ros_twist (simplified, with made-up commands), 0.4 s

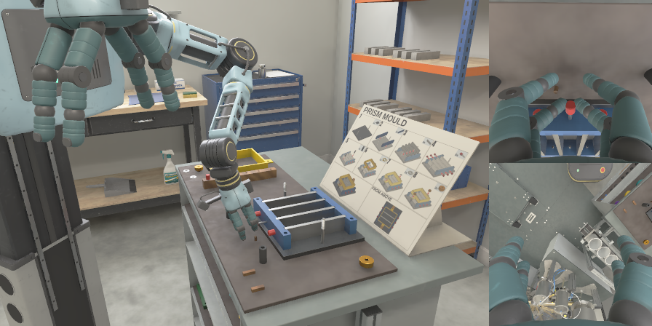R 429 -195 456, 0 0 -100, 0 100 0, 112, tips 19 -66 131, 19 66 131, -19 66 131, -19 -66 131. L 323 269 38, 19 20 -96, -72 70 0, 29, tips 18 23 131, 19 -23 131, -19 -12 129, -19 12 129. Base. Camera 709 -457 539, -44 82 -37, 89 46 -3

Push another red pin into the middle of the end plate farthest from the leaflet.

right_twist: {linear: {x: 0.000, y: 0.000, z: 0.000}, angular: {x: 0.00, y: 0.00, z: 0.00}}
right_gripper: {position: 0.112}
right_thumb: {thumb_x: 0.000, thumb_y: 0.000, thumb_z: 0.000}
right_index: {index_x: 0.000, index_y: 0.000, index_z: 0.000}
right_middle: {middle_x: 0.000, middle_y: 0.000, middle_z: 0.000}
right_ring: {ring_x: 0.000, ring_y: 0.000, ring_z: 0.000}
left_twist: {linear: {x: 0.015, y: 0.014, z: -0.004}, angular: {x: -0.04, y: 0.02, z: 0.00}}
left_gripper: {position: 0.029}
left_thumb: {thumb_x: 0.000, thumb_y: 0.000, thumb_z: 0.000}
left_index: {index_x: 0.000, index_y: 0.000, index_z: 0.000}
left_middle: {middle_x: 0.000, middle_y: 0.000, middle_z: 0.000}
left_ring: {ring_x: 0.000, ring_y: 0.000, ring_z: 0.000}
cmd_vel: {linear: {x: 0.000, y: 0.000}, angular: {z: 0.000}}
